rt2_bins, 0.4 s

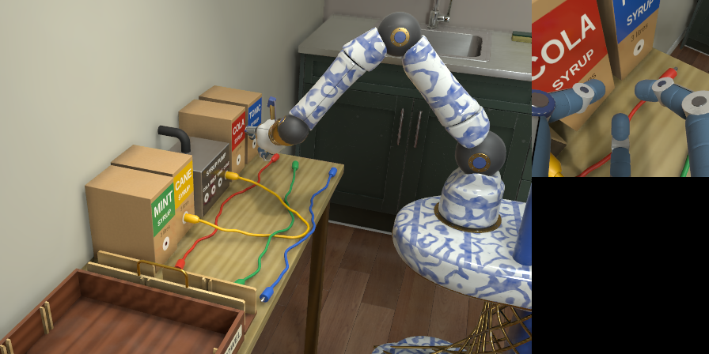R 625 -124 124, 51 -70 -50, -83 -26 -49, 31, tips 0 -24 147, 20 12 146, -21 12 146. Camera 213 1365 838, 23 -85 -47, -96 -27 2

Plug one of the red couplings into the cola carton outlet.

0 125 108 124 168 91 44 198 128 128 128 128 128 128 128 128 128
